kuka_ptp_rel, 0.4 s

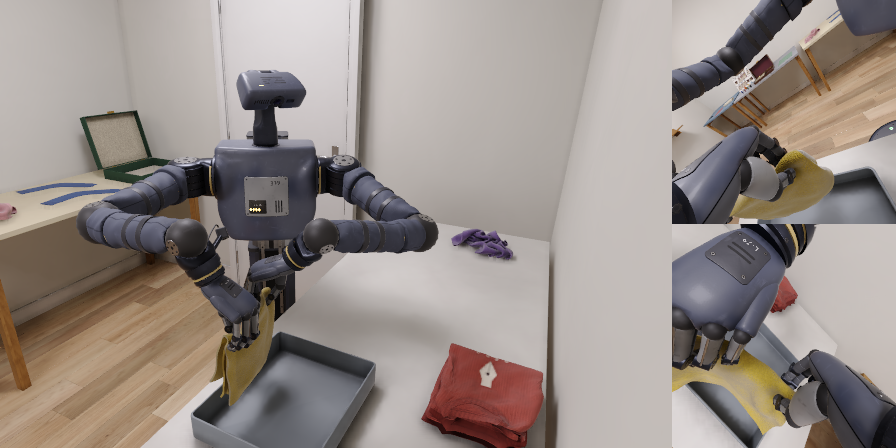R joints 86 26 -79 79 93 -71 -18, 589 -46 222, -5 -13 -99, 34 93 -14, 6, tips 17 40 122, 20 62 126, 4 60 126, -13 54 122, -28 54 109. L joints 74 32 -70 98 110 -70 -47, 458 3 222, -4 -14 -99, 28 95 -15, 4, tips 19 -42 122, 20 -63 126, 3 -60 126, -13 -56 123, -28 -55 110. Torso joints 706. Base. Camera 1322 60 742, -93 11 -36, 11 99 2

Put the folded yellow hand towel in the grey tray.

R: PTP_REL {A1 0.34, A2 -2.98, A3 -3.34, A4 1.31, A5 -6.66, A6 1.82, A7 15.85}
R: GRIP(0.0)
R: SET_thumb({thumb_x 0.1, thumb_y 1.2, thumb_z -0.4})
R: SET_ring({ring_x 0.5, ring_y -1.0, ring_z 0.2})
L: PTP_REL {A1 -2.55, A2 2.30, A3 1.37, A4 -6.55, A5 7.14, A6 -8.97, A7 -17.36}
L: GRIP(0.0)
